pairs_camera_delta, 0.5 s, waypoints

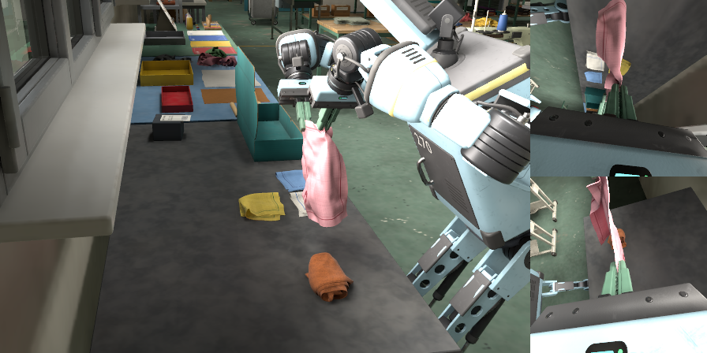R 99 -125 1333, 9 92 -38, -99 3 -15, 2. L 127 -114 1169, -21 58 79, -96 3 -28, 2. Base. Camera 710, 2 -92 -40

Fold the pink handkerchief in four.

R: position x=+15 y=-6 z=+28 rotation rx=+13.6 ry=-1.2 rz=+1.9 grip=+2 | L: position x=+18 y=+32 z=+26 rotation rx=+2.6 ry=+4.4 rz=-0.3 grip=-2 | base forward=+0 left=+0 turn_left=+0.0
